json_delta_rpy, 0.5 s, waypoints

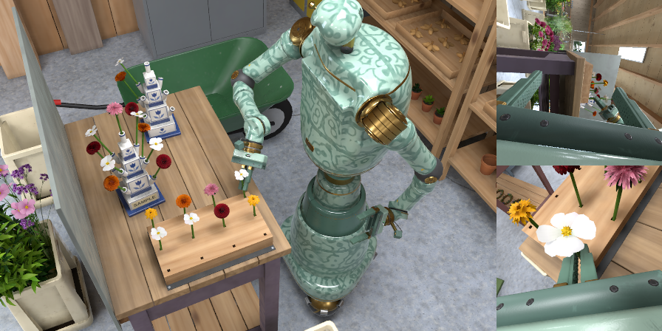R 428 55 967, 51 58 -63, 71 -70 -7, 6. L 80 264 783, 97 15 17, -15 -13 98, 110. Base. Camera 812 1092 2330, -24 -62 -75, -92 39 -3

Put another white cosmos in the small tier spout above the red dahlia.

{"right": {"position": {"x": 31.1, "y": -48.7, "z": 71.4}, "rotation": {"roll": -4.7, "pitch": 0.6, "yaw": -8.3}, "grip": 0.06}, "left": {"position": {"x": -0.1, "y": 0.0, "z": 0.0}}, "base": {"forward": 0.0, "left": -0.1, "turn_left": 0.0}}
